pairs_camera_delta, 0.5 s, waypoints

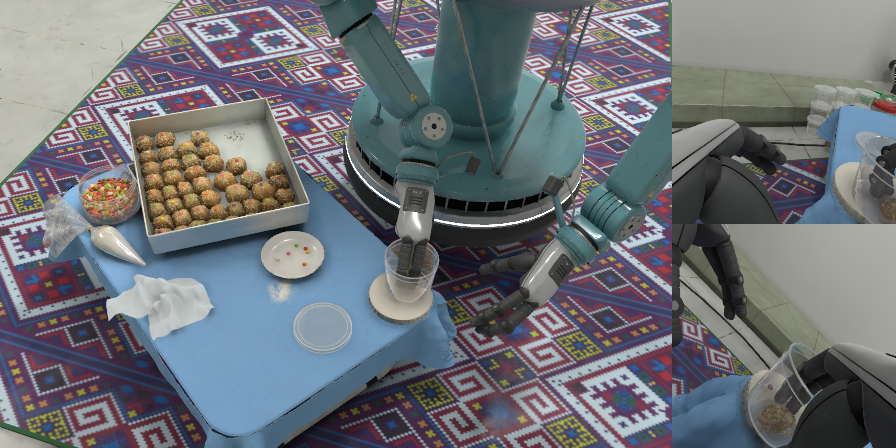R 118 73 1084, -6 83 55, -21 53 -82, 45, tips 15 17 124, 21 77 125, 4 77 125. L 223 107 1033, -75 31 59, 24 -70 68, 92, tips 15 7 124, 21 -100 125, 4 -100 125. Camera 851, 2 -70 -72

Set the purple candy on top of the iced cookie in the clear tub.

R: position x=+0 y=+1 z=-1 rotation rx=-0.5 ry=-0.2 rz=+0.2 grip=-21 thumb thumb_x=+0 thumb_y=+12 thumb_z=+0 index index_x=+0 index_y=-11 index_z=+0 middle middle_x=+0 middle_y=-12 middle_z=+0 | L: grip=-1 thumb thumb_x=+0 thumb_y=+0 thumb_z=+0 index index_x=+0 index_y=+0 index_z=+0 middle middle_x=+0 middle_y=+0 middle_z=+0
